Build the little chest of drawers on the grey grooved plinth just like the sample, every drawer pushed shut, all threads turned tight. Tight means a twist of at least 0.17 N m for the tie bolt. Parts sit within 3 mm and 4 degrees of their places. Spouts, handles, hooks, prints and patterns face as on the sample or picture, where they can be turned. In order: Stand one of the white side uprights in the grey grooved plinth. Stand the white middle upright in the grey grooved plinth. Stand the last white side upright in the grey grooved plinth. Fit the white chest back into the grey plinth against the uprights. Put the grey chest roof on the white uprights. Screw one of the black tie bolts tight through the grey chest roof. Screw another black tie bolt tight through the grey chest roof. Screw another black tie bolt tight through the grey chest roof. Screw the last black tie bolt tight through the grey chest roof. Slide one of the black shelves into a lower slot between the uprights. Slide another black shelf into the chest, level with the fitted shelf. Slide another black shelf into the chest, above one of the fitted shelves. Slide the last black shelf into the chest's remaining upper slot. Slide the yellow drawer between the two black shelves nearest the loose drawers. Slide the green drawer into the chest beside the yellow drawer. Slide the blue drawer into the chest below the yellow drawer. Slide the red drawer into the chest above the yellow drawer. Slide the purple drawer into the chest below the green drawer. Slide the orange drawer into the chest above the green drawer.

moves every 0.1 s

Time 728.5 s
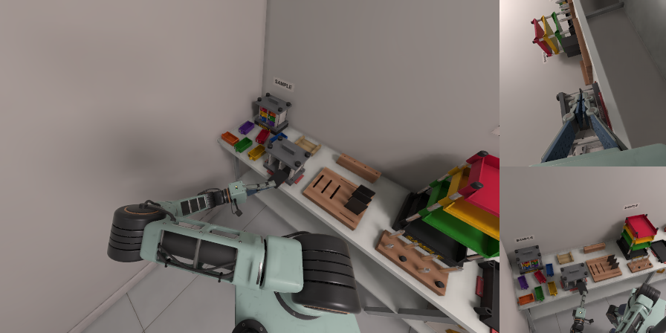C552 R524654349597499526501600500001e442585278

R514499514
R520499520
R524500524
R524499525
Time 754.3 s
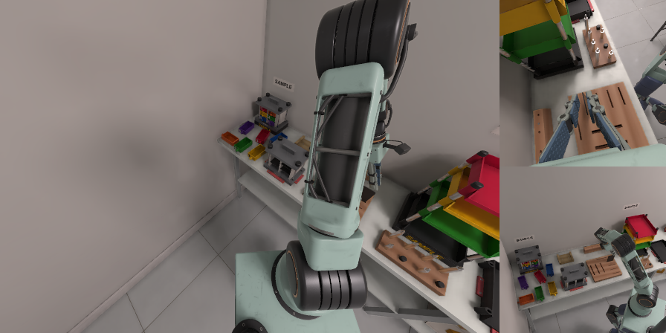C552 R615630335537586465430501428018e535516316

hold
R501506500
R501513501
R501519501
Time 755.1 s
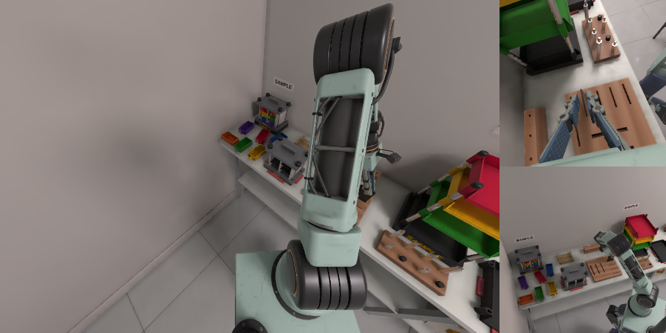C552 R615640336537587466431501428018e536520321

R500502500
hold
hold
R500500500500500500482
hold
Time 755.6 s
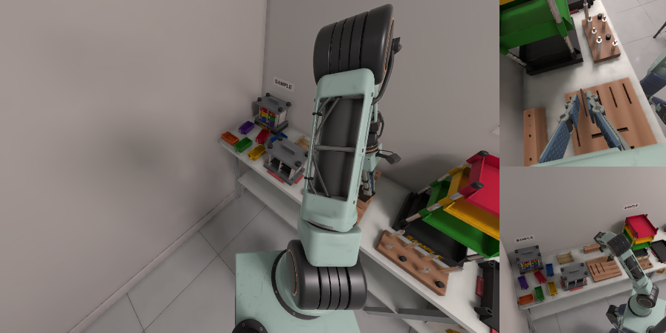C552 R615640336537587466431501428015e537520321

hold
hold
hold
hold
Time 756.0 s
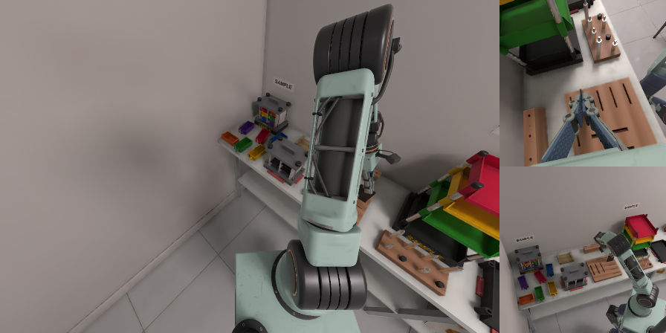C552 R615640336537587466431501428001e537520321

hold
hold
R500495500
R500486500
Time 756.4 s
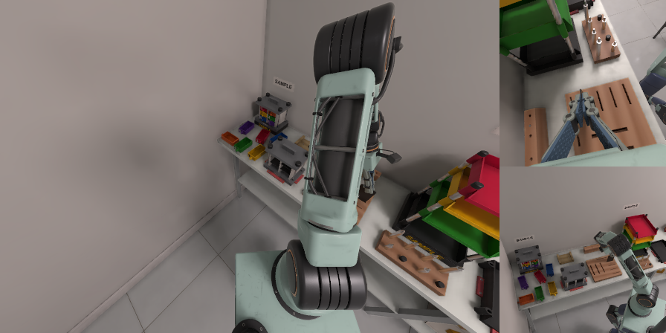C552 R615639335537587466431501428001e536520321

R495477500501500499500
R486471499502500498500
R472475497504500495500
R458488496507500493500e464481470
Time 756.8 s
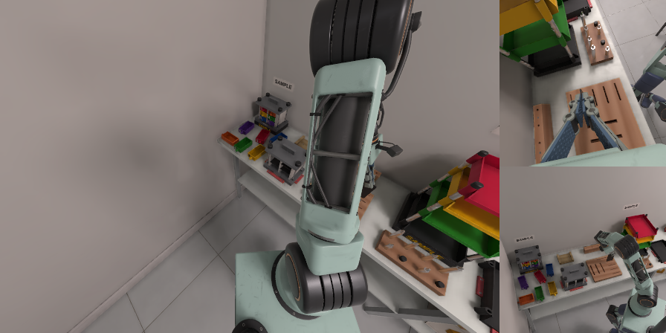C552 R607628335541586471431509428001e530512311

R448498496509501491500
R445501496509501491500
R446501496509500491500
R446502496509500492500
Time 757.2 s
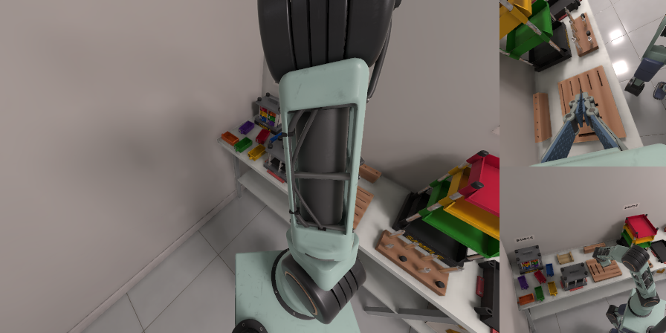C552 R584628333553583483434528431001e514506297

R444501496509501492500
R445501496509501491500e465500472
R445501497510500491500e461505474
R445502498511500490500
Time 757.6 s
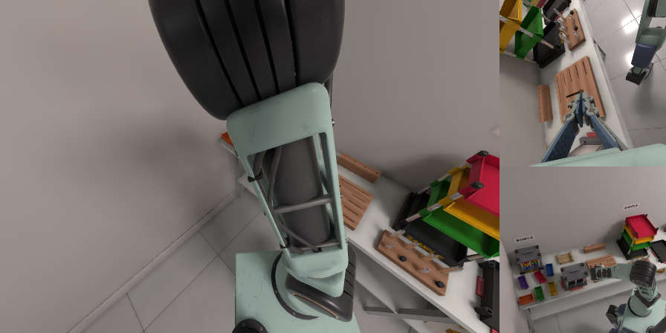C552 R561629331565576495439547436001e499506285

R444503501512501489500
R445503505514501487500
R446504511516500485500
R448506516518500482500
